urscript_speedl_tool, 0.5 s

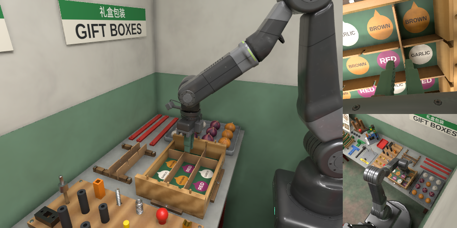R 62 417 650, -1 100 0, 51 0 86, 14. Base. Camera 499, 0 40 92, 100 0 0

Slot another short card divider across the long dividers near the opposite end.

speedl(in_tool([0.142, -0.088, -0.028, 0.00, -0.02, 1.18]), a=5)
rq_move(222)
set_base([0.000, 0.000, 0.000])
